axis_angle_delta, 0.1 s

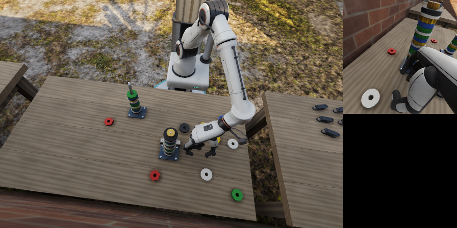R 695 115 76, 41 1 -91, 4 -100 1, 33, tips 22 28 161, 22 104 163, 9 61 105, -14 57 94, -30 56 85. Base. Camera 922 -24 853, -49 -2 -87, -11 99 4

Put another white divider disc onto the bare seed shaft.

position: 4.2 3.2 -1.9; rotation: 0.08 -0.06 0.99 6.0; gripper: 3.3; thumb: 0.0 0.0 0.0; middle: 0.0 0.0 0.0; ring: 0.0 0.0 0.0; little: -0.1 0.0 -0.1
base: 0.0 0.0 0.0
